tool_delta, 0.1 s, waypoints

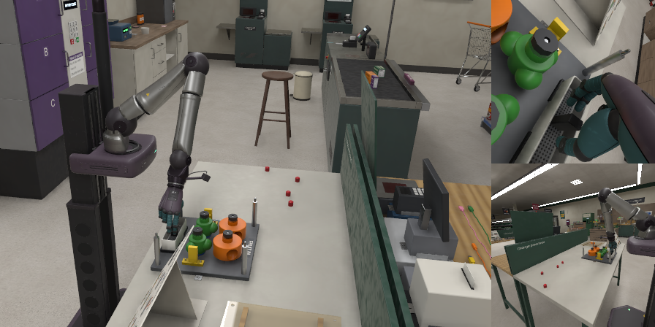R -224 887 1432, -9 99 10, -9 9 -99, 45, tips 15 17 125, 24 77 125, 7 77 125, -10 42 63, -22 40 57. Base. Camera 964, 1 40 91, 100 -4 0

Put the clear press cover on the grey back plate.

R550510433499500500501t500500500i500501500m500500500r500499502l501499502 B500500500
